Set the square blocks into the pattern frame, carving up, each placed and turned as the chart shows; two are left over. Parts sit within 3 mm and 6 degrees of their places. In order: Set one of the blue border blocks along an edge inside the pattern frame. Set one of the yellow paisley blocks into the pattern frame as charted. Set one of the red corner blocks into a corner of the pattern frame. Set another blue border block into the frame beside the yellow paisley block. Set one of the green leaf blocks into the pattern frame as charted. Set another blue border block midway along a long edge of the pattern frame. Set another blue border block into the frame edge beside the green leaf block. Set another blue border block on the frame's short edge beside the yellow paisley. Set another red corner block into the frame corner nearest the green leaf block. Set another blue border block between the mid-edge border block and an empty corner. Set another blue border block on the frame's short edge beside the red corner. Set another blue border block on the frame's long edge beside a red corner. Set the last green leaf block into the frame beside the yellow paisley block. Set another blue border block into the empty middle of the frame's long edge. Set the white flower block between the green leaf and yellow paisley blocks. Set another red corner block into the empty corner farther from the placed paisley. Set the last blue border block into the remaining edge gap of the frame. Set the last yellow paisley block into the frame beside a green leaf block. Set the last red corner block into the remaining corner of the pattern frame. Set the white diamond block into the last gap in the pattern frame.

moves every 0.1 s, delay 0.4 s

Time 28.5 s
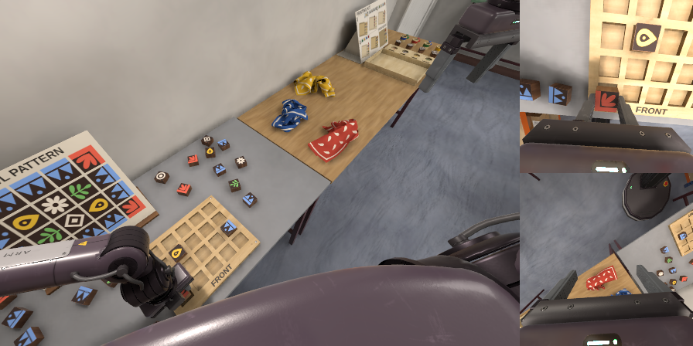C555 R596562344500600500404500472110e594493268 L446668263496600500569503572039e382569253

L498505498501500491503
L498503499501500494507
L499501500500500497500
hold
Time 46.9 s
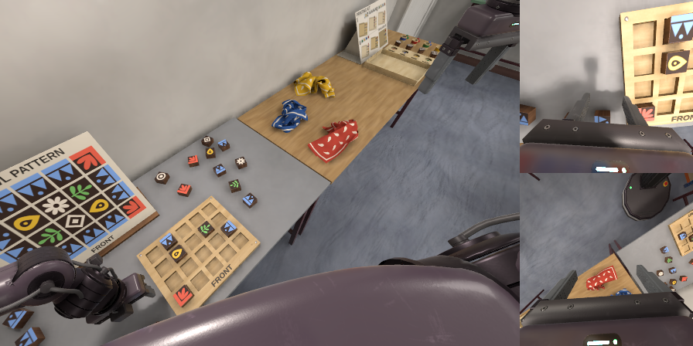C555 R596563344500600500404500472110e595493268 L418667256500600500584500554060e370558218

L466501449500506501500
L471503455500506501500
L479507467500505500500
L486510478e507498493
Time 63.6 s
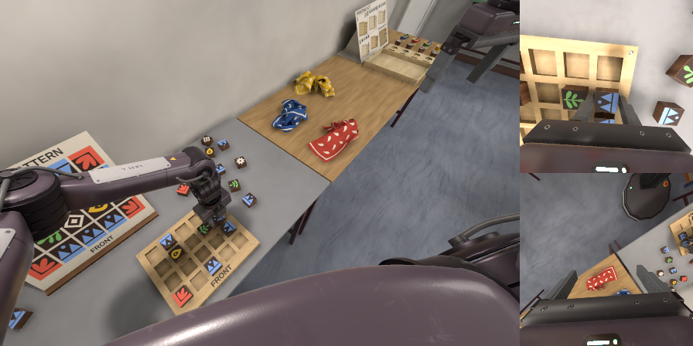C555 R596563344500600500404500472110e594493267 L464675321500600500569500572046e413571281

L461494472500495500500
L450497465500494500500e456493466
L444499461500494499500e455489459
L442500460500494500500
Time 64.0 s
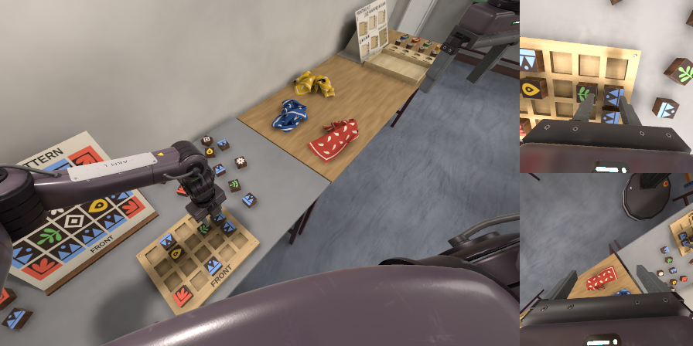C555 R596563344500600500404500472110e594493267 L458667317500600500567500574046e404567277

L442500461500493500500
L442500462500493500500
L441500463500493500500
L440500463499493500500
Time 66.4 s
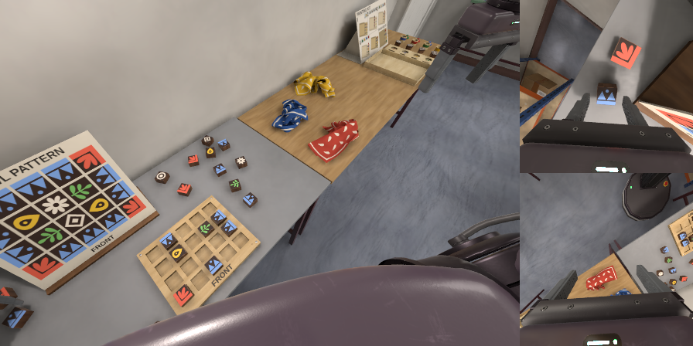C555 R596563344500600500404500472110e595493268 L335670251501600500526500596060e371556203

L502499500
L503499500
hold
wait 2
L501508500
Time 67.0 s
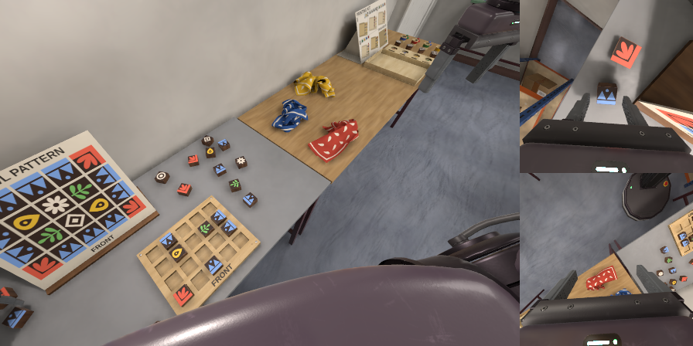C555 R596563344500600500404500472110e595493268 L335670251501600500526500596060e371556203

L501516500500500501473
L501516500
L501511499500500500469
hold
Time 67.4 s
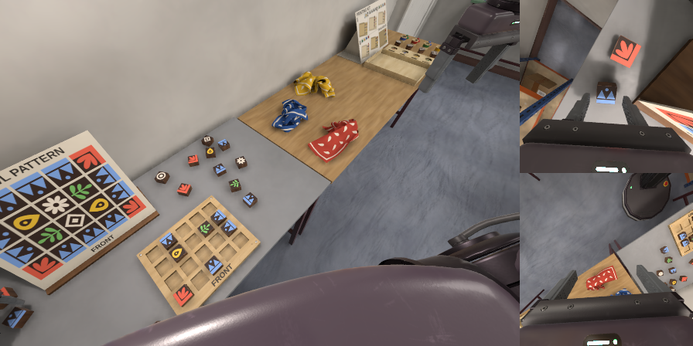C555 R596563344500600500404500472110e595493268 L335671251500600500526500596060e371556203

L501500499
hold
hold
hold
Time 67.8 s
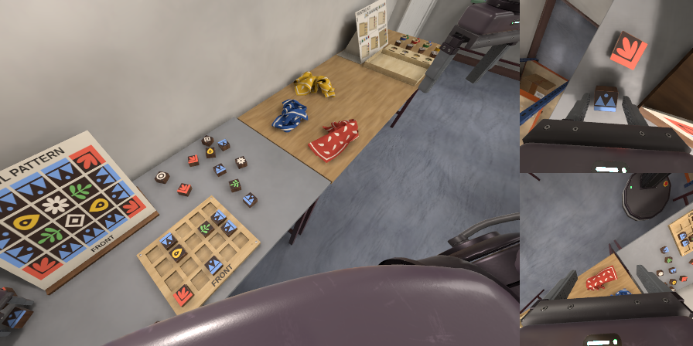C555 R596563344500600500404500472110e595493268 L336677251500600500526500596059e371558206

L501498499
L501489499
L501480500
L506475501500503500500
L514475504500508500500
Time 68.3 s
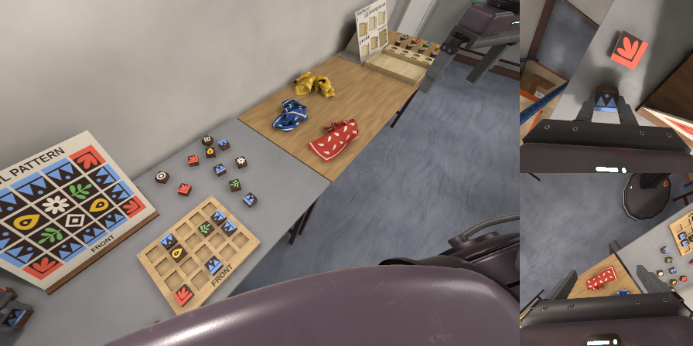C555 R596563344500600500404500472110e595493268 L336677251500600500526500596039e371558207

L527480508500517500500
L539487513500525500500
L550493517500532500500
L558498520500538500500
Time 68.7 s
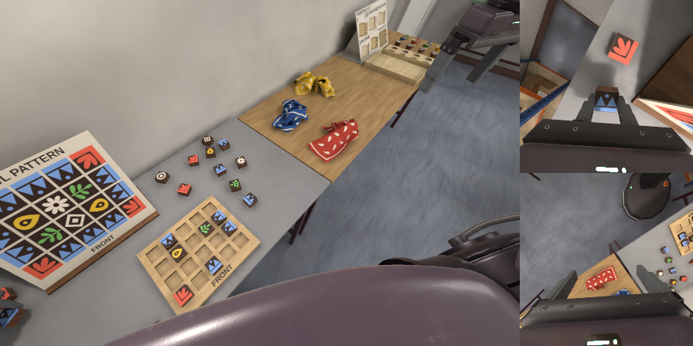C555 R596563344500600500404500472110e595493268 L339668252500600500532500595039e372555201

L563500521500541500500
L566499522500542499500
L566499522500542499500
L566500522500542499500e495507533
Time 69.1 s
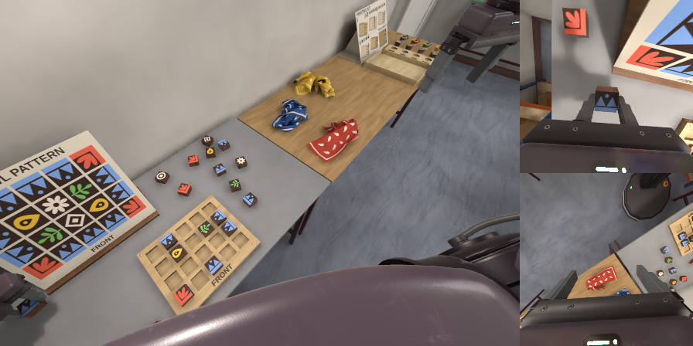C555 R596563344500600500404500472110e594493268 L359664259499600500572501569039e372554198

L566500522500542500500e496506541
L564499523500542500500
L561500520500540499500
L556502518500536499500
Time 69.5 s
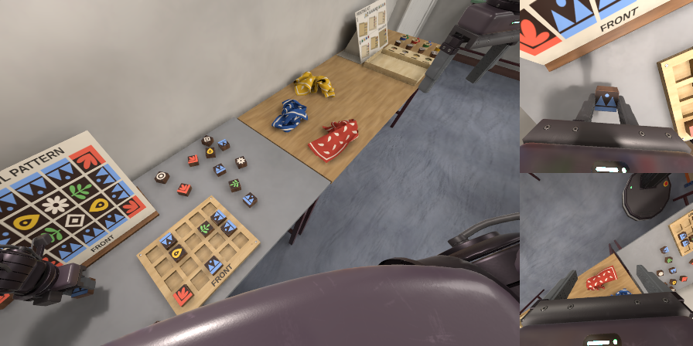C555 R596563344500600500404500472110e594493268 L385664268500600500598500520039e371556204

L546504514500529500500
L535506511500522500500
L523506507500515499500
L514504504501509499500
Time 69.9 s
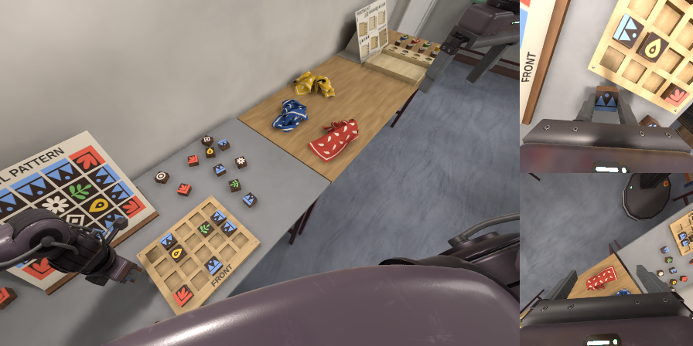C555 R596563344500600500404500472110e594493268 L412664277500600500591500458039e371560224

L506502501501504500500
L501500499500501500500
hold
hold
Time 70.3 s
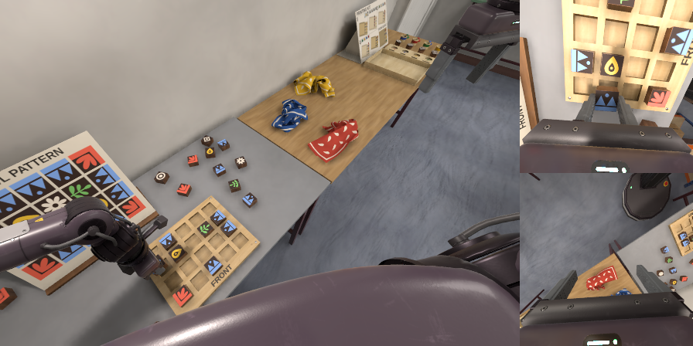C555 R596563344500600500404500472110e594493267 L426667282500600500573500431039e375564240

hold
hold
hold
L498500499
hold
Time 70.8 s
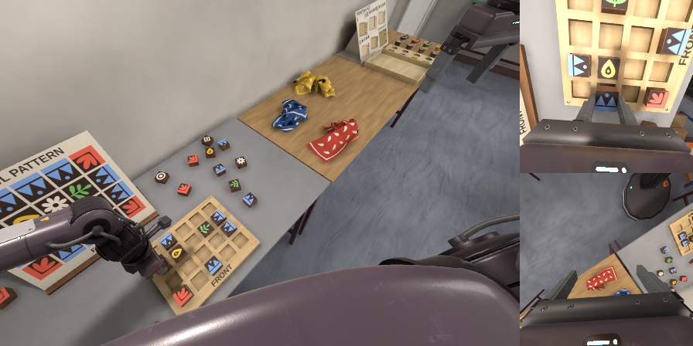C555 R596563344500600500404500472110e594493268 L427667282500600500572500431039e375565241

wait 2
L498506498500500507500
L496512498500500513500
L501512499500500509500
L505509499
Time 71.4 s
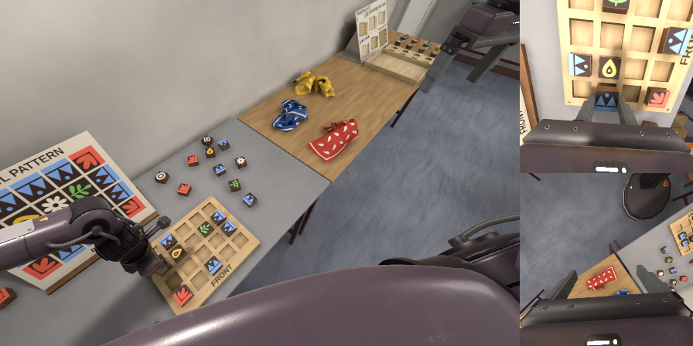C555 R596563344500600500404500472110e594493268 L426667282500600500572500431039e375564240

L503508498500500496500
L498506498500500491510
L497504499500500491503
L498503499501500494507
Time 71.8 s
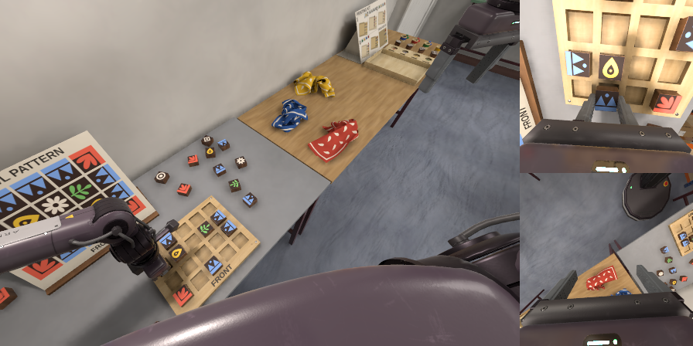C555 R596563344500600500404500472110e594493267 L426672282488599500572508431039e379568248

L499502499501500497500
L500499500
L500490499
L499482498
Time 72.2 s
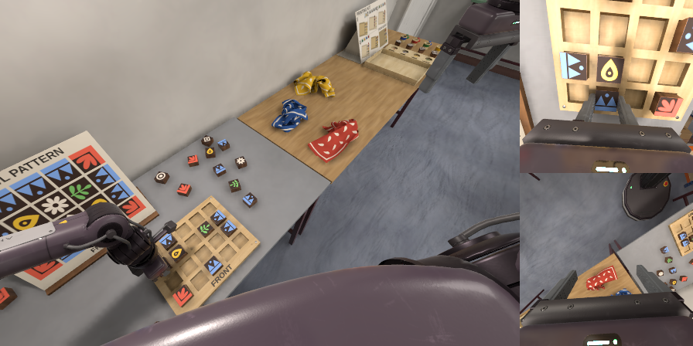C555 R596563344500600500404500472110e594493268 L426674282497600500572502431039e377568243

L496482494500497500500
L490487487500494500514e494489487
L481491476500489500500
L471494467500483500500
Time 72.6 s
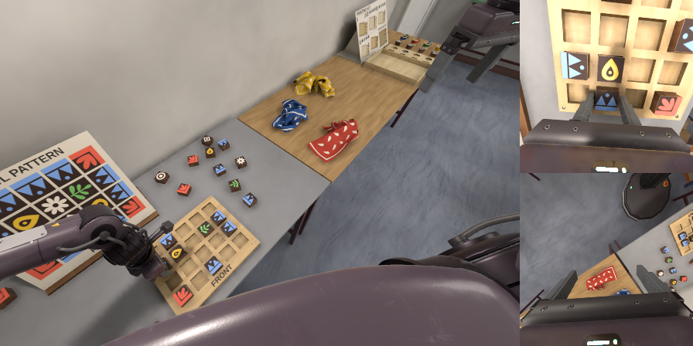C555 R596563344500600500404500472110e594493267 L426673282500600500572500431046e376567241

L462497460500478500500
L456499457500476500500
L452500459500475500500
L448500464500475500500
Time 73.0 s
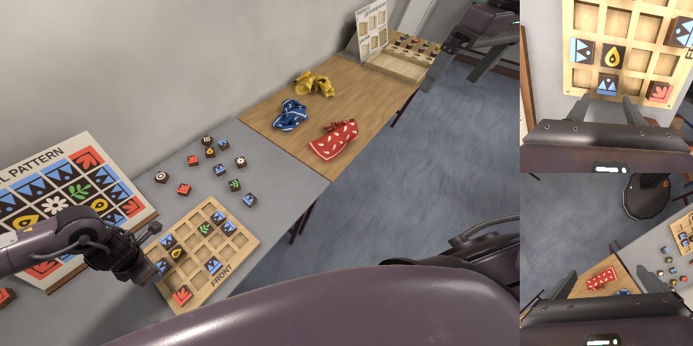C555 R596563344500600500404500472110e594493267 L420667274500600500580500441060e371561226

L445500470500475500500
L443500475500475500500
L441500482500475500500
L440500487500475500500
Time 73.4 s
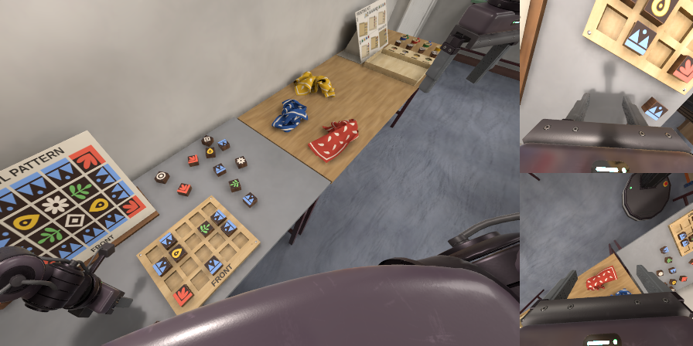C554 R596562344500600500404500472110e594493268 L400666258500600500597500474060e372555199

L438499494500475500500
L438499500500475500500
L441500506499476500500
L445499511500478501500
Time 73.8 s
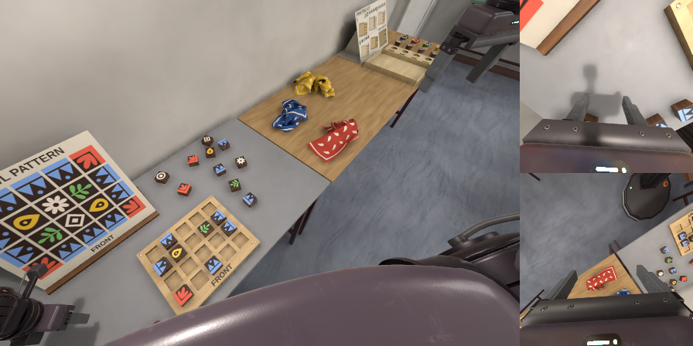C554 R596563344500600500404500472110e594493268 L374667248500600500599500513060e375551189

L451499515500480501500
L456499515500481501500
L462499516500483501500e494506536
L466499515500484501500e496506538
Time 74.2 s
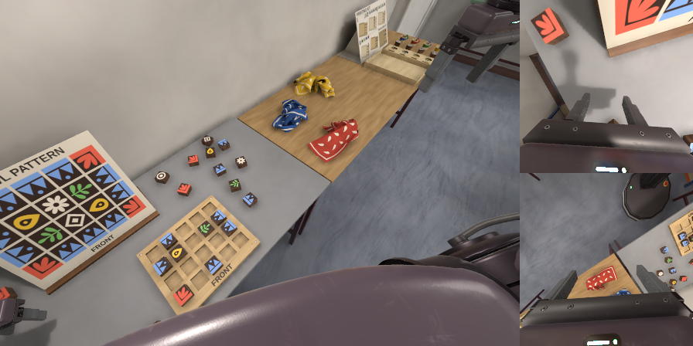C554 R596563344500600500404500472110e594493268 L347667250501600500588499548060e373554197

L468498516500486501500e499510538
L474503513500488501500
L482507510500491501500
L488509506500495501500
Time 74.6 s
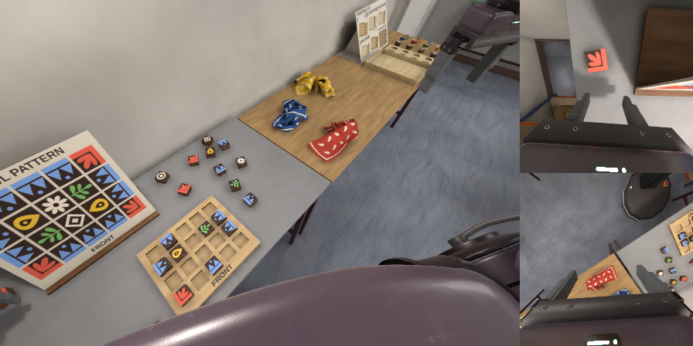C555 R596563344500600500404500472110e595493268 L328667257501600500571499571060e370557212

L494506502500497501500
L499501500
L502499499500500500500
hold
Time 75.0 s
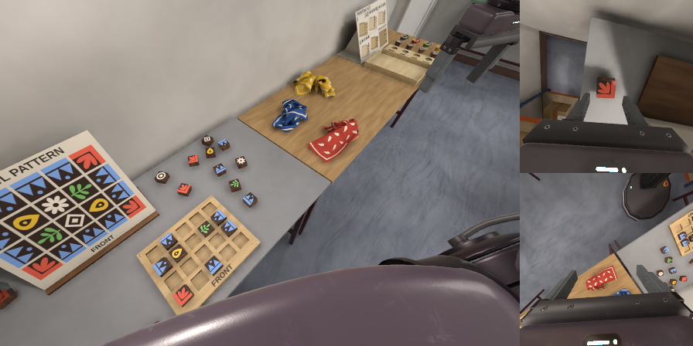C555 R596562344500600500404500472110e595493268 L319669262500600500559500581060e371561222

hold
hold
hold
hold
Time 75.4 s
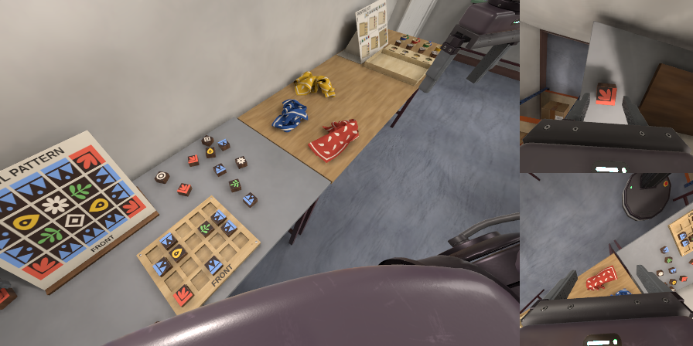C555 R596562344500600500404500472110e595493268 L317670263500600500557500582060e372563226

L502498499
hold
hold
hold
L502508499
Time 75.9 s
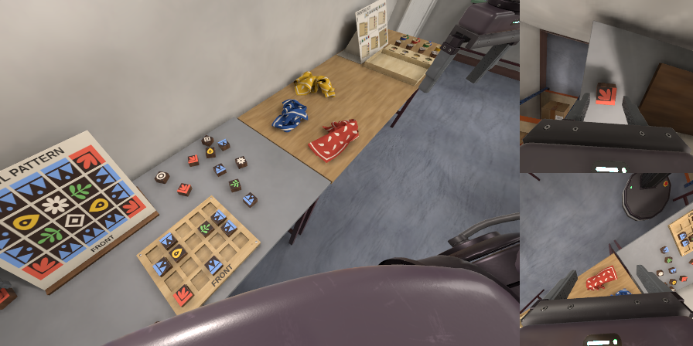C555 R596562344500600500404500472110e595493268 L317670263500600500557500582060e372563226

L502516498500500500473
L501515498
L501510499500500500469
L501505499
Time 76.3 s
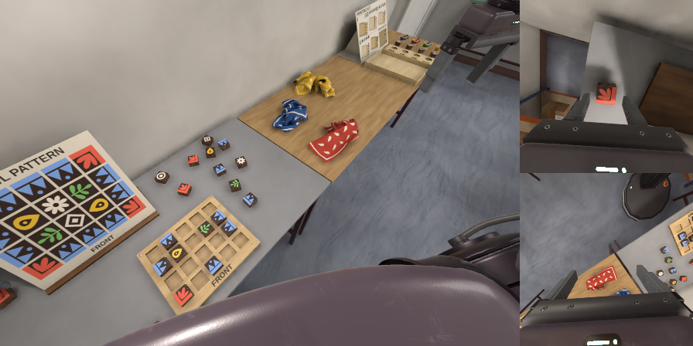C555 R596562344500600500404500472110e595493268 L317671263500600500557500582060e372563226

hold
hold
hold
hold
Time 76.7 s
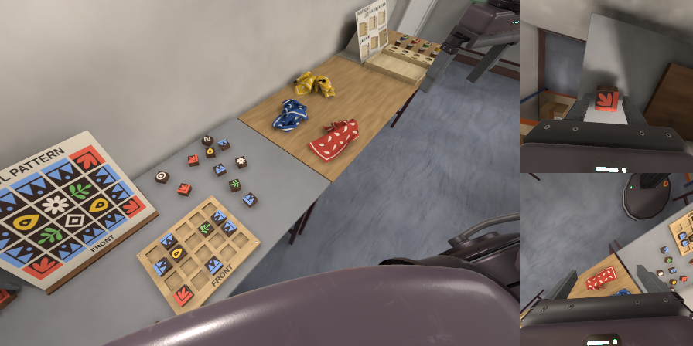C555 R596562344500600500404500472110e595493268 L317677262501600500557500582053e373567229

L501497499
L501489499
L502480498
L505475496500499500500
L511474492500498500500
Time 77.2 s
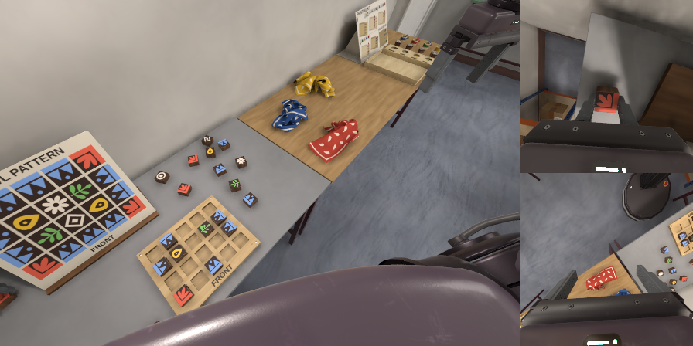C555 R596562344500600500404500472110e595493268 L317677262500600500557500582039e373568229

L521480485500495500500
L532487479500493500500
L542493481500490500500
L550497487500488499500
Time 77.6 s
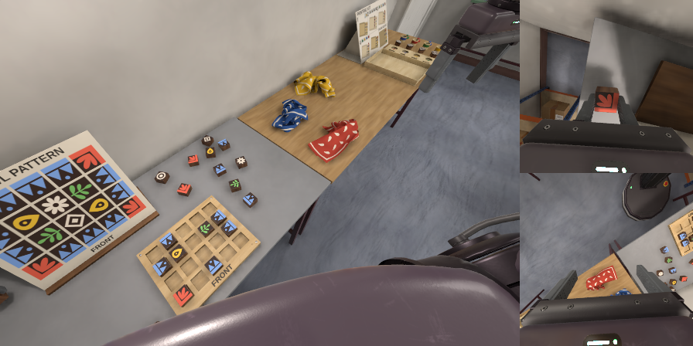C555 R596562344500600500404500472110e595493268 L319668261500600500556500583039e371561220

L554499501500487499500
L555499516500486499500
L556499528500484500500
L557500535500483500500
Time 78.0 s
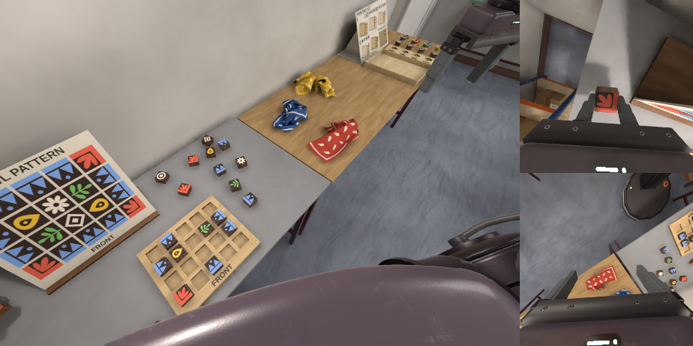C554 R596562344500600500404500472110e595493268 L333664254500600500545500589039e371556205

L557500538500483499500
L557499538500483499500e495506536
L556499538500483500500
L555498539500483501500
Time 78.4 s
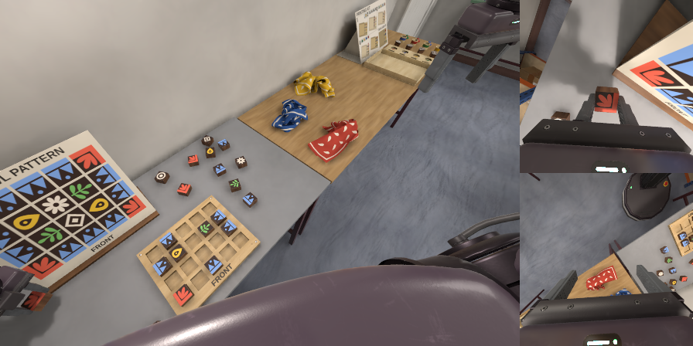C555 R596563344500600500404500472110e594493268 L357664262500600500523500597039e372555200

L556500539500483500500
L556500539501483499500
L556499539501483500500
L556499539500482500500e518511557
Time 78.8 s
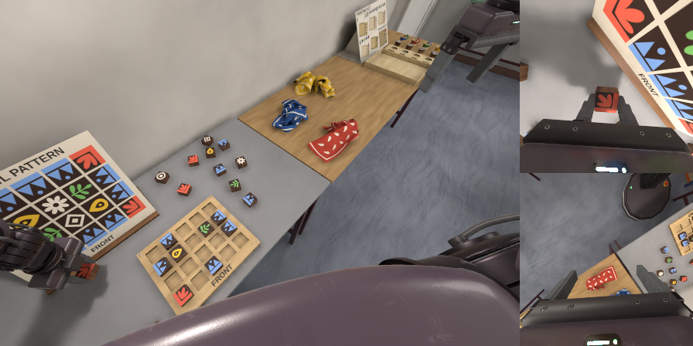C555 R596563344500600500404500472110e594493268 L385664281500600499494500600039e370558219

L555499539500482500500
L555499540500483500500
L555500538500483500500
L554499538501483500500
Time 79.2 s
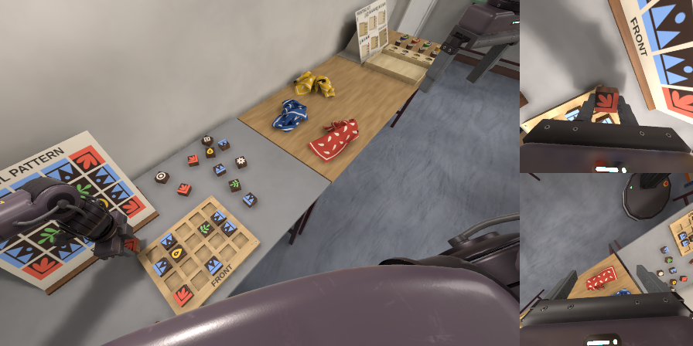C555 R596563344500600500404500472110e594493268 L407664296500600500472500596039e373563235

L551500536501484500500e541508544
L547501533500486500500
L539503527501488500500
L529506520501491500500
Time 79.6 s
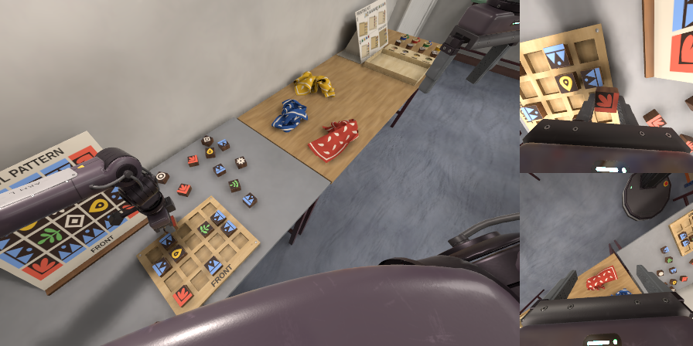C555 R596563344500600500404500472110e594493267 L431665314500600500448500585039e385569258

L518506513501494499500
L510504507500496499500
L504501502
hold
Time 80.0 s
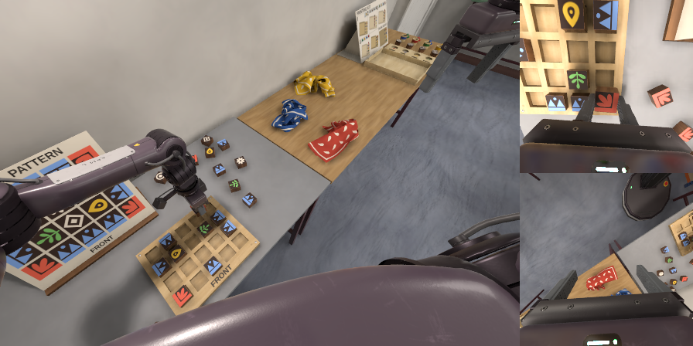C555 R596563344500600500404500472110e594493267 L452666328499600500431500572039e406573276

hold
hold
hold
L499500499
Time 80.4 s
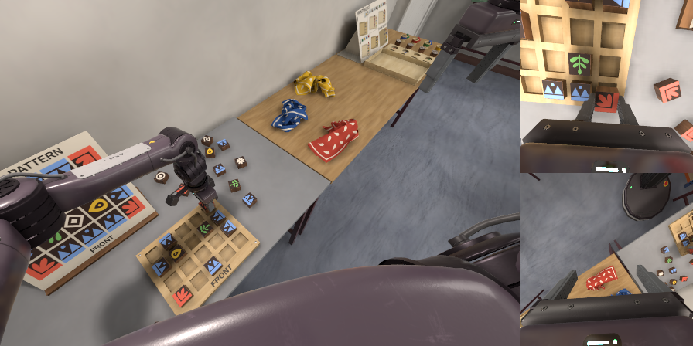C555 R596562344500600500404500472110e594492267 L455667331500600500428500570039e410574278

L498500499
hold
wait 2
L498506498500500507500e515496509
L497512498500500513500e527494515
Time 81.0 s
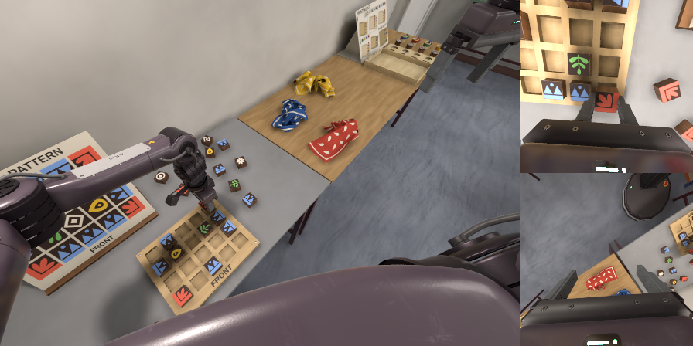C555 R596563344500600500404500472110e594492267 L455667331500600500428500570039e409574278

L501511500500500510500e525498512
L504509499500500503500
L501508498501500496500
L498506498501500491510
L497504498500500491503
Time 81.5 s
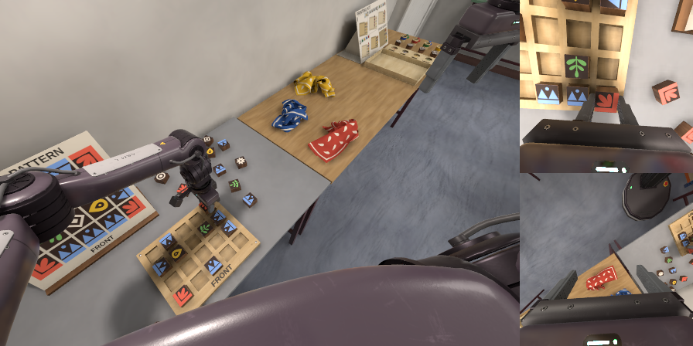C555 R596563344500600500404500472110e594493267 L454671331491600500428494570039e415573281

L498503499500500494507
L499502499500500497500
hold
hold
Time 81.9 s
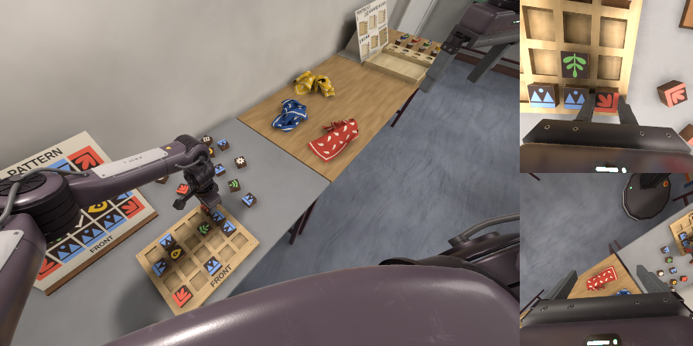C555 R596562344500600500404500472110e594492267 L455674331496600500428497569039e413574280

L499497498
L499489498
L498482498
L495481495500499500500
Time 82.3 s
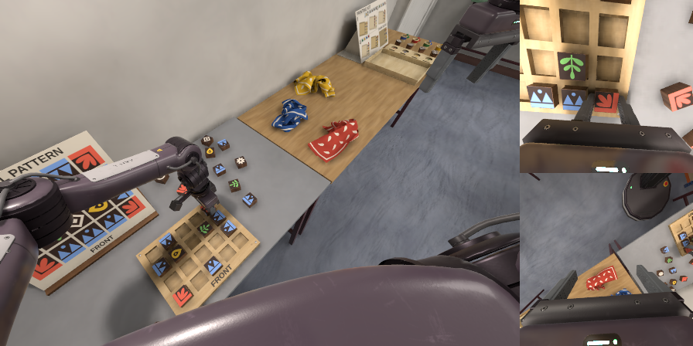C555 R596563344500600500404500472110e594493267 L455675331500600500428500569042e412575279

L489484491500497500514
L480487484500494500500
L470487477500491500500
L462482471500489499500e463488474
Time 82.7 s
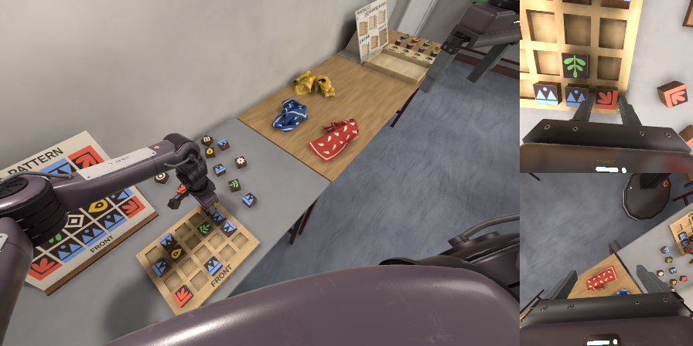C555 R596563344500600500404500472110e594493267 L454671331500600500428500569046e410573279

L458476468500487499500e461478470
L457475466500487500500e464476467
L458476466500487500500e468474465
L461477469499488500500e474478466
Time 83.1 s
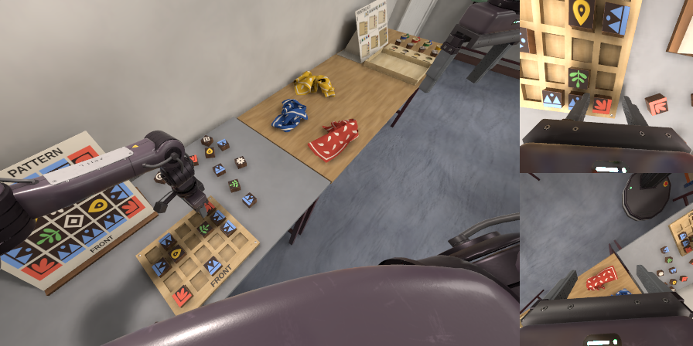C555 R596563344500600500404500472110e594492267 L444664323500600500421500561060e395568269

L466479473499490500500e479487466
L475485480499492500500e486493474
L484491487500495500500e493492486
L492496494500498500500e497494494
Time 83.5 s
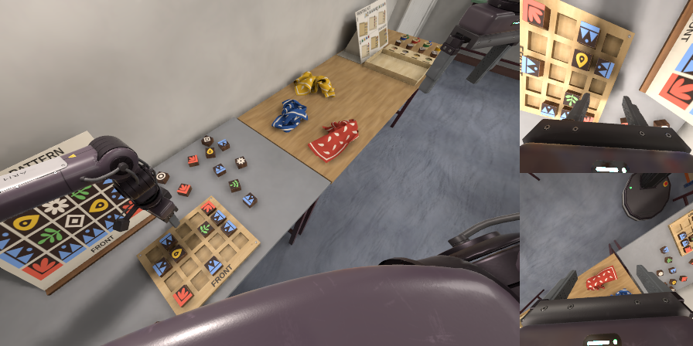C555 R596563344500600500404500472110e595493267 L425653309500600501410500544060e380558253

Le500498500
hold
hold
hold
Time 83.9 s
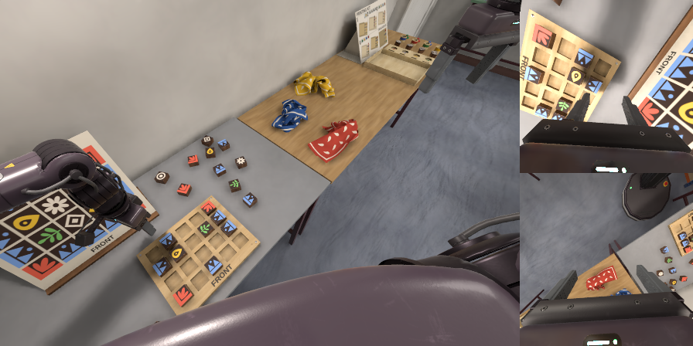C555 R596563344500600500404500472110e594493268 L416648302500600500406500535060e376554245

hold
B500500502
B499498507
B499496515
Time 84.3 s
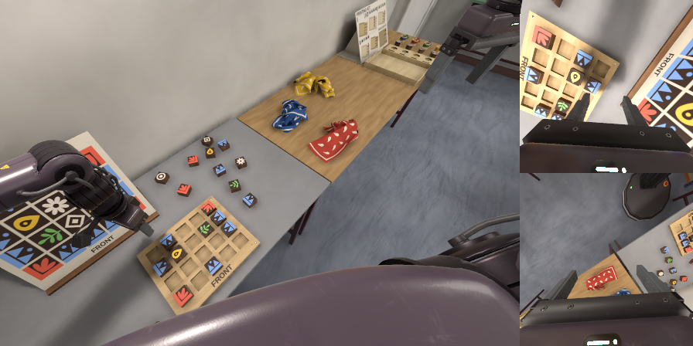C555 R596563344500600500404500472110e595493267 L415648302500600500406500535060e376555245

B498493523
B497491530
B497490537
B497488543
B496486550
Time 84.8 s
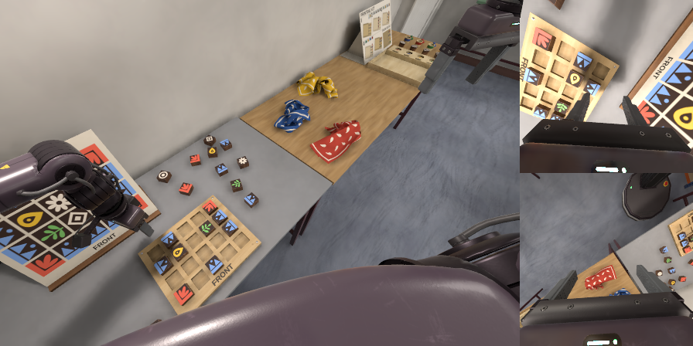C555 R596563344500600500404500472110e595493268 L415648302500600500406500535060e376555243

B495484556
B495483562
B495481566
B495480570
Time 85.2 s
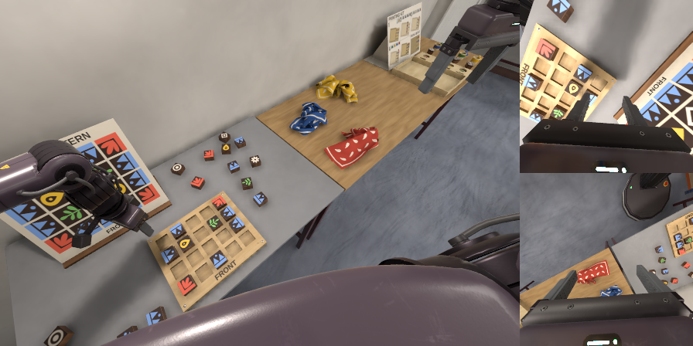C555 R596563344500600500404500472110e594493269 L415648302500600500406500535060e376555242

B495479574
B494478577
B494478579
B494478581
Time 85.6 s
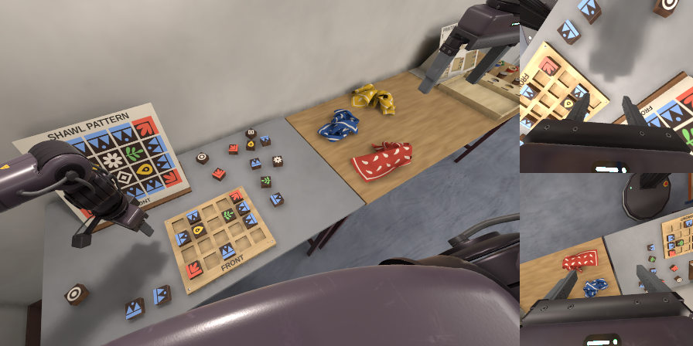C555 R596563344500600500404500472110e595493268 L415648302500600500406500535060e376555245

B494477582
B494477582
B495477581
B495477579
